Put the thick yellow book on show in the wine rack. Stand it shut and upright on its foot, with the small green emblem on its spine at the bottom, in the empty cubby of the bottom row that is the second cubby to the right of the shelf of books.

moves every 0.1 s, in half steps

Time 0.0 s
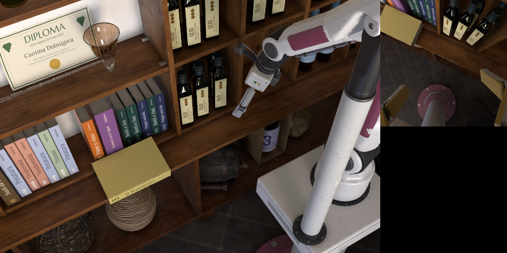C552 R533757477473594522540490591144

R500500500500500500460
R496504500500498500460
R488510500502496502460
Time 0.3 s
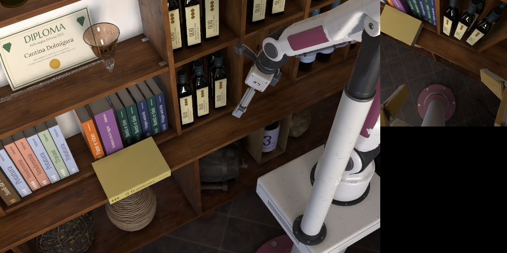C552 R533757477473594522540490591144

R472522502506490504500
R456534503510486506460
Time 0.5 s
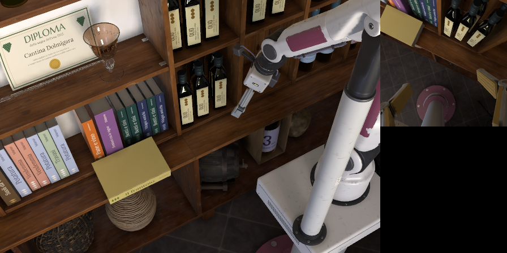C552 R531758477472593523538489592122

R436548503514478508460
R420560503518474510464
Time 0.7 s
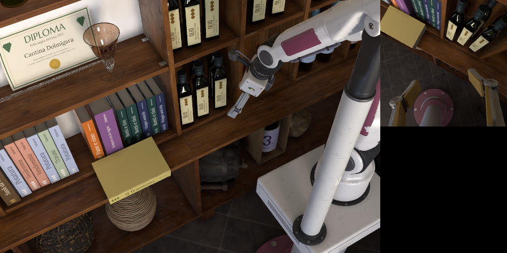C552 R526762478469592525533486593104

R408570501522470512500
R400578498524468512500
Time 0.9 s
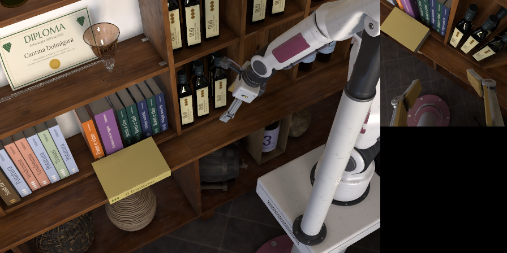C552 R519768478464589527526481595091

R400580492528466512500
R400580486530468510500
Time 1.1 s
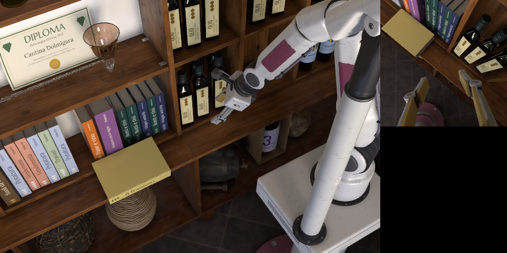C552 R510775478459586530517475595067

R406580479532470510500
R410578477534470509500
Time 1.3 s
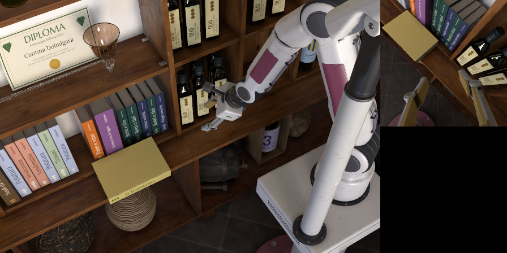C552 R502782477454582534509466594067

R418578475534470511500
R424574471536472511500
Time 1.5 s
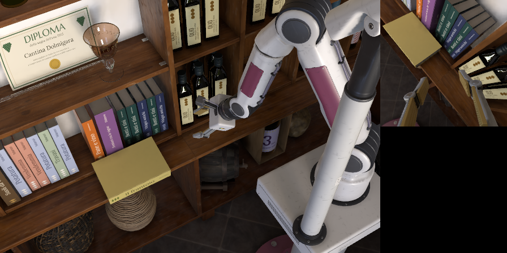C552 R495789475449577538502457590067

R432574469536474511500
R437572465536474511500
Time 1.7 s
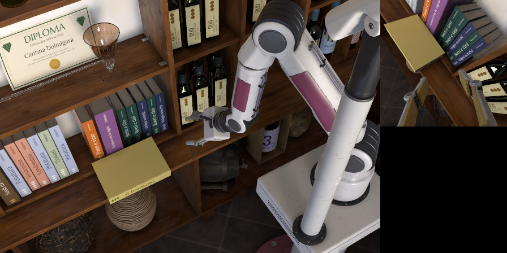C552 R488795472443571541497448585067

R443570465536474511500
R447568463536474511500
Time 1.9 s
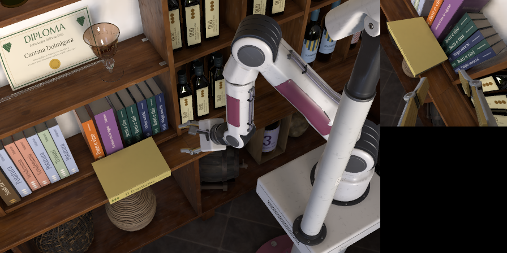C552 R483801469438565544492439579067

R449566461536474513500
R453564459536476513500
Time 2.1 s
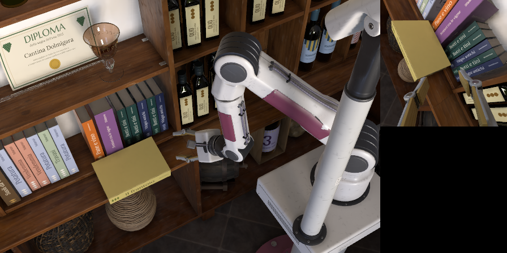C552 R480805467434560545489433573067

R457564459536476513500
R459564459538476513500
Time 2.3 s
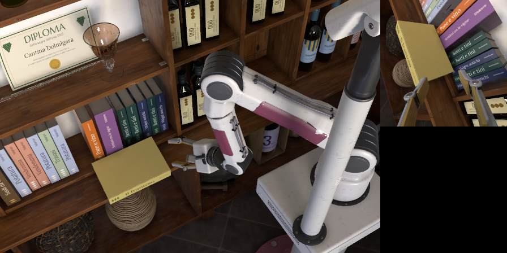C552 R476811463428552547487425565067

R463564461538476513500
R463562461536476515500
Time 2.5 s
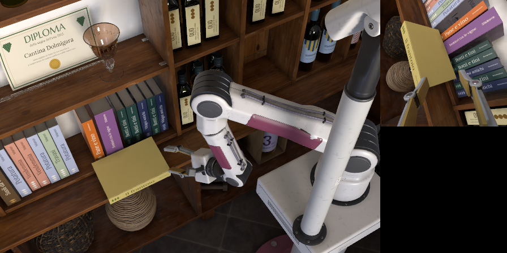C552 R472818459422542547486416552067

R465562461536478515500
R467562461536478515500
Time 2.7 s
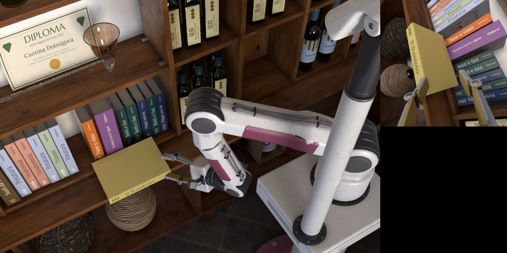C552 R469822456418536546486411544067

R467562463536478515500
R469560464536480517500
